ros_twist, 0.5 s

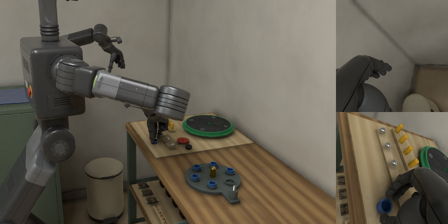R 374 -83 37, 0 0 -100, 75 66 0, 30, tips 15 24 125, 23 69 125, 6 69 126, -10 40 66, -22 39 59. L 400 429 224, 0 0 -100, -85 -53 0, 96, tips 15 12 123, 21 -106 124, 4 -106 125, -13 -107 122, -28 -104 102. Base. Camera -252 -1316 668, 46 82 -35, 88 -48 3

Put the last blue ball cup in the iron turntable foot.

right_twist: {linear: {x: -0.001, y: 0.001, z: -0.013}, angular: {x: 0.00, y: 0.00, z: 0.00}}
right_gripper: {position: 0.007}
right_thumb: {thumb_x: 0.000, thumb_y: 0.016, thumb_z: -0.003}
right_index: {index_x: 0.000, index_y: -0.008, index_z: -0.001}
right_middle: {middle_x: 0.000, middle_y: -0.009, middle_z: -0.004}
right_ring: {ring_x: 0.000, ring_y: 0.000, ring_z: -0.003}
right_little: {little_x: 0.000, little_y: 0.001, little_z: -0.004}
left_twist: {linear: {x: 0.000, y: 0.000, z: 0.000}, angular: {x: 0.00, y: 0.00, z: 0.00}}
left_gripper: {position: 0.096}
left_thumb: {thumb_x: 0.000, thumb_y: 0.000, thumb_z: 0.000}
left_index: {index_x: 0.000, index_y: 0.000, index_z: 0.000}
left_middle: {middle_x: 0.000, middle_y: 0.000, middle_z: 0.000}
left_ring: {ring_x: 0.000, ring_y: 0.000, ring_z: 0.000}
left_little: {little_x: 0.000, little_y: 0.000, little_z: 0.000}
cmd_vel: {linear: {x: 0.000, y: 0.000}, angular: {z: 0.000}}
